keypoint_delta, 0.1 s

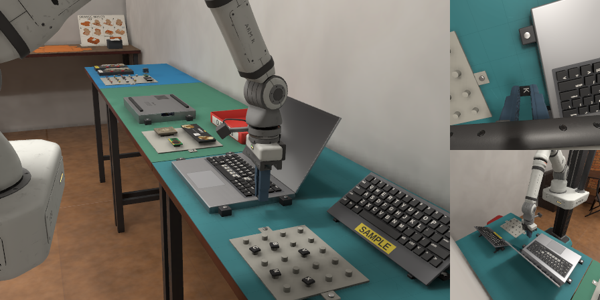R 83 407 910, 0 100 -1, -22 1 98, 15. Base. Camera 1256, 0 32 95, 100 -1 0

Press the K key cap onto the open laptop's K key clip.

R494500537490499504509499496 B500500500
